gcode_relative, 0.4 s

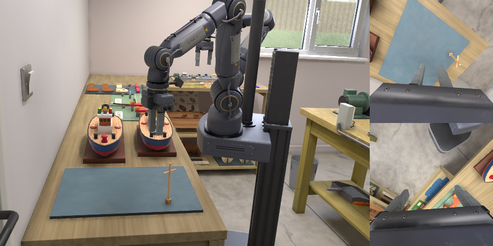R 227 -420 325, 0 1 -100, 43 90 1, 110. L 256 519 218, 0 0 -100, -74 67 0, 31. Base. Camera 4 1571 563, 15 -95 -28, -98 -17 6

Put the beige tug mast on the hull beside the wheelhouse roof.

T1 G91 G1 X0.0 Y0.3 Z0.1
T2 G91 G1 X-49.4 Y57.2 Z-30.8 A0.2 B0.2 C5.6 S30.9
